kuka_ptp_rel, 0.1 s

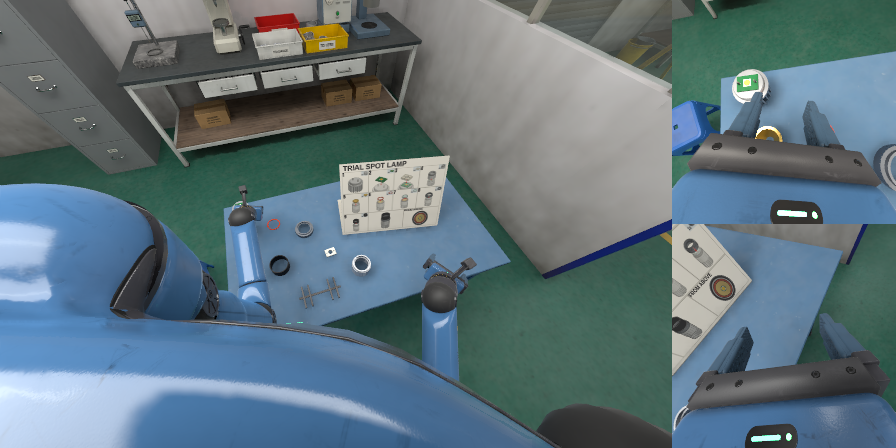R joints -12 -21 127 -29 -65 -143, 452 -237 160, 70 -30 -64, -39 -92 0, 94. L joints 36 0 98 1 -53 160, 501 516 94, 59 40 -70, 36 -91 -22, 58. Torso joints 788. Base. Camera 95 21 849, 50 16 -85, 31 -95 0

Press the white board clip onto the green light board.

L: PTP_REL {A1 -3.18, A2 -0.85, A3 2.42, A4 -1.64, A5 -5.45, A6 -2.09}
